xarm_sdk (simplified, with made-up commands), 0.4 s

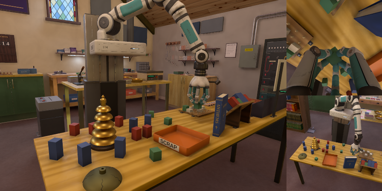R 454 406 836, 0 -1 -100, 10 -100 1, 26, tips 0 -23 146, 20 -6 145, 8 18 144, -7 18 144, -21 -7 146. Camera 1189 -279 1055, -89 41 -19, 42 91 2
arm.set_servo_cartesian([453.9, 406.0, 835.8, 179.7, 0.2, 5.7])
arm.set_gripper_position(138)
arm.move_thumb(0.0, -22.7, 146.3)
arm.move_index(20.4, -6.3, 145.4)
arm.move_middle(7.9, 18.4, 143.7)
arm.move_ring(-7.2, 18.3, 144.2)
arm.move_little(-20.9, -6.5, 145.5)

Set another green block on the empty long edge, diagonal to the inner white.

arm.set_servo_cartesian([392.8, 483.9, 819.5, 180.1, 0.1, 8.9])
arm.set_gripper_position(57)
arm.move_thumb(0.0, 7.2, 126.4)
arm.move_index(-13.6, 5.6, 118.4)
arm.move_middle(12.9, -11.6, 129.7)
arm.move_ring(-12.1, -14.7, 127.1)
arm.move_little(15.1, 3.5, 117.5)
